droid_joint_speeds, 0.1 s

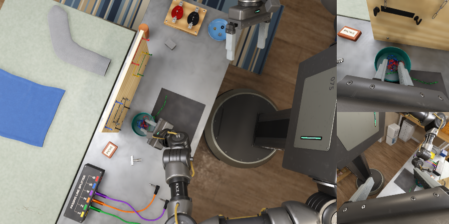R joints 85 51 -49 133 -64 40 -121, 344 -133 392, -25 73 -63, 74 57 37, 110. L joints 83 27 -123 104 -19 -50 -52, 605 133 40, 69 -20 -69, -27 -96 0, 30. Torso joints 817. Base. Camera 513 142 1088, 1 -8 -100, -98 -20 0

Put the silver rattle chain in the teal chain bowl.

[0.00, 0.00, 0.00, 0.00, 0.00, 0.00, 0.00, 0.00, 0.01, -0.01, 0.02, 0.01, -0.04, 0.00, 0.03, 0.73, 0.000, 0.000, 0.000, 0.00]
